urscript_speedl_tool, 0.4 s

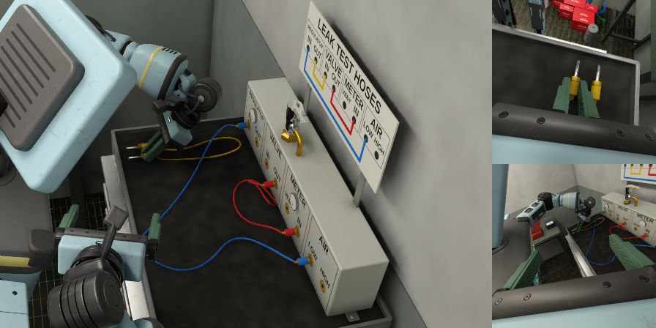R -131 729 663, 1 29 96, 100 5 -2, 110. L -142 1057 1178, -62 76 -19, -29 0 96, 14. Camera 1072, 6 67 74, 100 -9 0

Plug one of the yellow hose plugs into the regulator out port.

speedl(in_tool([0.000, 0.000, 0.000, 0.00, 0.00, 0.00]), a=5) # right
rq_move(0) # right
speedl(in_tool([0.038, -0.006, -0.047, 0.30, 0.00, -0.32]), a=5) # left
rq_move(255) # left
